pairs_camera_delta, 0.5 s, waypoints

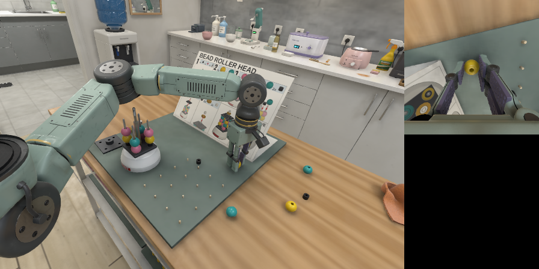R 114 88 647, -6 82 57, -84 27 -47, 26. Base. Camera 470, 6 -82 -57

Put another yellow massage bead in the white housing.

position x=-131 y=-119 z=-55 rotation rx=-1.4 ry=+16.9 rz=+11.8 grip=-8 | base forward=+0 left=+0 turn_left=+0.0
